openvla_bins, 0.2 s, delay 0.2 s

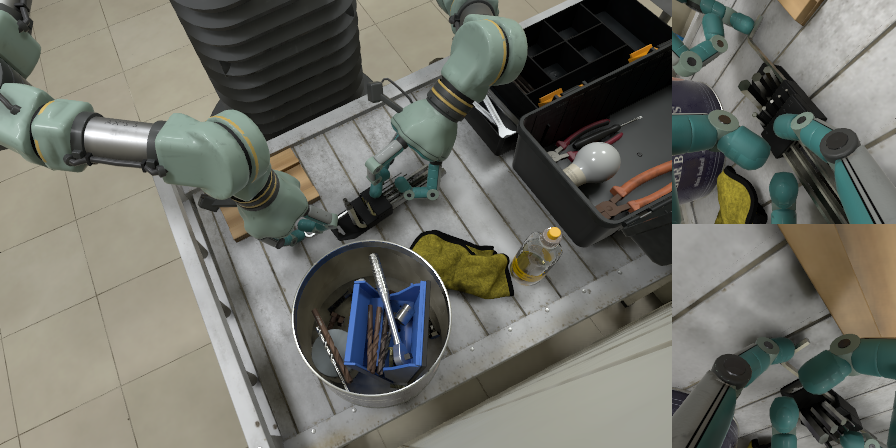R -57 14 701, 26 37 89, 57 -81 17, 10, tips 0 0 147, 17 10 108, -16 10 108. L 63 -51 693, -55 70 46, -23 -66 72, 9, tips 0 0 146, 16 -10 108, -16 -10 109. Base. Camera 643, -12 -43 -90

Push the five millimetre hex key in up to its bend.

133 124 129 133 147 143 19 128 128 128 128 128 128 128 128 128 128 128 128 128 128 128 43 128 128 128 128 128 128 128 128 128 128 128 128
